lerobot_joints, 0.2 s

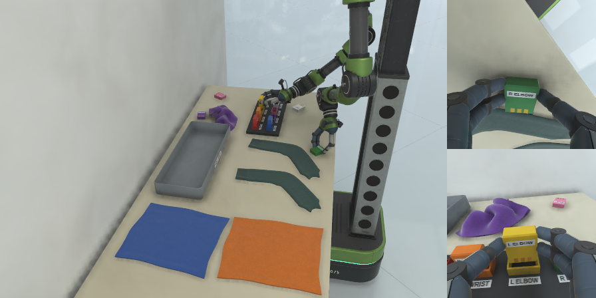R joints -15 -19 69 -48 34 137, 445 -112 89, 95 -1 -30, -1 -100 1, 37, tips 0 -28 145, 12 26 146, -12 26 146. L joints -69 -28 91 0 -106 27, 138 182 20, 23 21 -95, -66 75 0, 37, tips 0 27 145, 12 -27 146, -12 -27 146. Torso joints 829. Base. Camera 151 1810 1080, 22 -80 -55, -97 -23 -4
{"right_j1.pos": -15.1, "right_j2.pos": -18.6, "right_j3.pos": 69.0, "right_j4.pos": -48.3, "right_j5.pos": 34.4, "right_j6.pos": 137.3, "right_grip.pos": 29, "right_thumb_x.pos": 0.0, "right_thumb_y.pos": -28.3, "right_thumb_z.pos": 144.8, "right_index_x.pos": 11.5, "right_index_y.pos": 25.8, "right_index_z.pos": 146.3, "right_middle_x.pos": -11.5, "right_middle_y.pos": 25.9, "right_middle_z.pos": 146.5, "left_j1.pos": -69.2, "left_j2.pos": -27.6, "left_j3.pos": 90.7, "left_j4.pos": 0.2, "left_j5.pos": -106.5, "left_j6.pos": 27.2, "left_grip.pos": 29, "left_thumb_x.pos": 0.0, "left_thumb_y.pos": 27.1, "left_thumb_z.pos": 145.3, "left_index_x.pos": 11.5, "left_index_y.pos": -27.0, "left_index_z.pos": 146.0, "left_middle_x.pos": -11.5, "left_middle_y.pos": -27.0, "left_middle_z.pos": 146.1, "t1.pos": 828.7, "forward.pos": 0.0, "left.pos": 0.0, "turn_left.pos": 0.0}

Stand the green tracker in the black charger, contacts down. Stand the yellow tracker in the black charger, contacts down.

{"right_j1.pos": -15.3, "right_j2.pos": -17.4, "right_j3.pos": 66.3, "right_j4.pos": -46.0, "right_j5.pos": 35.3, "right_j6.pos": 134.8, "right_grip.pos": 17, "right_thumb_x.pos": 0.0, "right_thumb_y.pos": -17.8, "right_thumb_z.pos": 142.6, "right_index_x.pos": 11.5, "right_index_y.pos": 15.9, "right_index_z.pos": 144.3, "right_middle_x.pos": -11.5, "right_middle_y.pos": 16.9, "right_middle_z.pos": 144.4, "left_j1.pos": -69.1, "left_j2.pos": -27.5, "left_j3.pos": 90.5, "left_j4.pos": 0.2, "left_j5.pos": -106.5, "left_j6.pos": 27.2, "left_grip.pos": 17, "left_thumb_x.pos": 0.0, "left_thumb_y.pos": 16.1, "left_thumb_z.pos": 142.3, "left_index_x.pos": 11.5, "left_index_y.pos": -17.9, "left_index_z.pos": 143.9, "left_middle_x.pos": -11.5, "left_middle_y.pos": -18.0, "left_middle_z.pos": 144.1, "t1.pos": 828.7, "forward.pos": 0.1, "left.pos": -0.1, "turn_left.pos": 0.0}
